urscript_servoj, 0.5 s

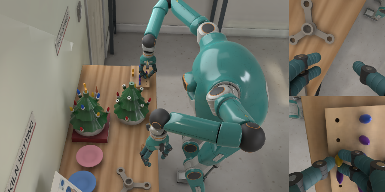R joints 100 81 -91 133 87 -71 74, 361 -228 41, -1 0 -100, 100 1 -1, 3, tips 0 -11 145, 12 10 146, -12 8 146. L joints 80 124 -58 120 -66 84 -135, 328 452 200, 0 0 -100, -91 -42 0, 48, tips 0 33 146, 12 -32 147, -12 -32 147. Torso joints 437. Base. Camera 402 1207 1282, -2 -71 -70, -100 -2 4
servoj([1.7485, 1.4089, -1.5839, 2.3237, 1.5134, -1.2426, 1.2870]) # right
rq_move(249) # right
set_thumb([0.000, -0.011, 0.145]) # right
set_index([0.012, 0.010, 0.146]) # right
set_middle([-0.012, 0.008, 0.146]) # right
servoj([1.3965, 2.1596, -1.0136, 2.0988, -1.1454, 1.4739, -2.3515]) # left
rq_move(159) # left
set_thumb([0.000, 0.033, 0.146]) # left
set_index([0.012, -0.032, 0.147]) # left
set_middle([-0.012, -0.032, 0.147]) # left
set_torso([0.437])
set_base([0.000, 0.000, 0.0000])

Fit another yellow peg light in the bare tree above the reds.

servoj([1.8469, 1.3900, -1.5113, 2.3635, 1.6156, -1.3356, 1.2856]) # right
rq_move(255) # right
set_thumb([0.000, -0.009, 0.145]) # right
set_index([0.012, 0.007, 0.146]) # right
set_middle([-0.012, 0.007, 0.146]) # right
servoj([1.3959, 2.1588, -1.0145, 2.0968, -1.1458, 1.4735, -2.3531]) # left
